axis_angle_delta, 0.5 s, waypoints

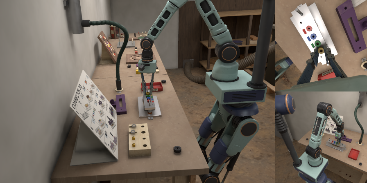R 443 -70 943, 2 0 -100, 98 -20 2, 22. Base. Camera 515 1208 1503, -1 -92 -40, -100 3 -5

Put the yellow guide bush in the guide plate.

position: 0.1 0.0 -0.4; rotation: 0.70 0.69 -0.17 0.1; gripper: 1.2
base: 0.0 0.1 0.0
